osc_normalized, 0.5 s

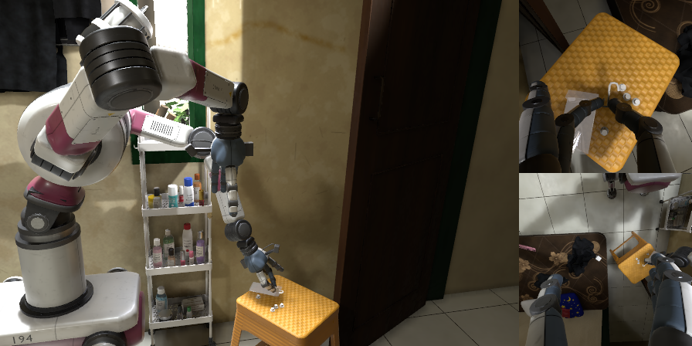R 498 -250 945, 0 0 -100, 0 100 0, 126, tips 0 -75 145, 23 74 147, 0 74 147, -23 74 147. L 701 35 496, 50 -20 -84, -39 -92 -1, 6, tips 0 13 145, 23 -89 140, 0 -11 147, -23 -89 140. Camera 360 -1128 1289, 22 93 -30, 97 -23 3

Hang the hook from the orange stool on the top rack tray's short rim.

[0.000, 0.000, 0.000, 0.000, 0.000, 0.000, -1.00, 0.000, 0.000, 0.000, 0.000, 0.000, 0.000, 0.000, 0.000, 0.000, 0.000, 0.000, 0.000, -0.105, 0.174, 0.314, -0.202, 0.427, 0.241, 1.00, 0.000, -0.012, -0.006, 0.000, 0.009, 0.003, 0.000, 0.023, -0.006, 0.000, 0.009, 0.003]
